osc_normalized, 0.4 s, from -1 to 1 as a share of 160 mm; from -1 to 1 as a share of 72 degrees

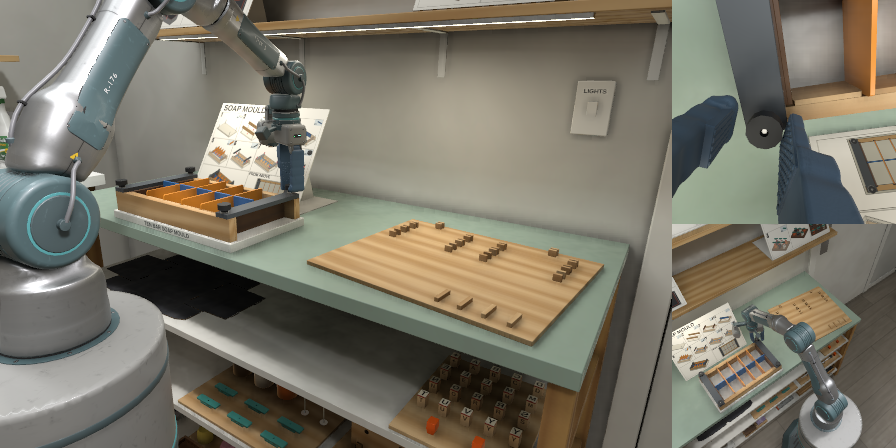R 616 -93 99, 1 0 -100, 64 77 0, 38. Base. Camera -398 -600 359, 89 34 -30, 35 -94 1

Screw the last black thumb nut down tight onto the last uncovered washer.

[-0.077, 0.016, -0.002, -0.001, -0.002, 0.656, 0.15, 0.000, 0.000, 0.000]
